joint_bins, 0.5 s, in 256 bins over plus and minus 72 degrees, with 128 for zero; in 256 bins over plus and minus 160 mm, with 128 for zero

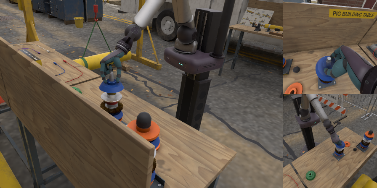R joints -11 31 2 101 42 1 0, 636 167 246, 16 47 -87, 94 -33 0, 22, tips 15 20 124, 14 69 125, 6 45 62, -11 43 56, -22 42 51. Torso joints 803. Base. Camera 1011 939 653, -50 -72 -48, -84 54 6

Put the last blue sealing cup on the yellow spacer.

135 124 133 132 127 129 126 82 126 99 135 125 157 136 128 128 128 128 128 128 128 128 128 128 128 128 128
